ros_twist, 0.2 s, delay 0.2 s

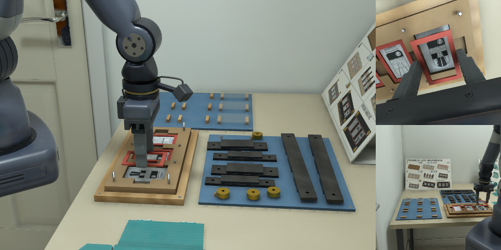R 303 -197 59, -1 0 -100, -59 -81 0, 55. Base. Camera -37 -962 480, 45 80 -40, 86 -50 -2

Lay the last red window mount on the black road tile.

twist: {linear: {x: -0.002, y: -0.004, z: -0.066}, angular: {x: 0.00, y: 0.00, z: 0.00}}
gripper: {position: 0.053}
cmd_vel: {linear: {x: 0.000, y: 0.000}, angular: {z: 0.00}}
